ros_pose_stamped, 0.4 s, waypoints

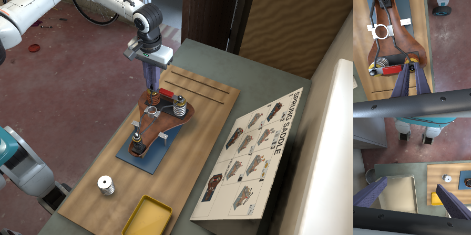R 342 -6 388, 0 0 -100, 0 100 0, 128. L 303 567 163, 0 0 -100, -98 -18 0, 14. Base. Camera 746 100 870, -34 47 -81, 79 61 2
right_pose: {position: {x: 0.3421, y: -0.0065, z: 0.3883}, orientation: {x: 0.000, y: -1.000, z: 0.000, w: 0.001}}
right_gripper: {position: 0.1280}
left_pose: {position: {x: 0.3030, y: 0.5673, z: 0.1631}, orientation: {x: -0.769, y: 0.639, z: 0.000, w: 0.000}}
left_gripper: {position: 0.0140}
base: {forward: 0.0000, left: 0.0000, turn_left: 0.000}

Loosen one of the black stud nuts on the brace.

right_pose: {position: {x: 0.3421, y: -0.0061, z: 0.3888}, orientation: {x: 0.000, y: -1.000, z: 0.000, w: 0.000}}
left_pose: {position: {x: 0.3032, y: 0.5660, z: 0.1631}, orientation: {x: -0.974, y: 0.227, z: 0.001, w: -0.002}}
left_gripper: {position: 0.0004}
base: {forward: -0.0002, left: 0.0000, turn_left: 0.000}
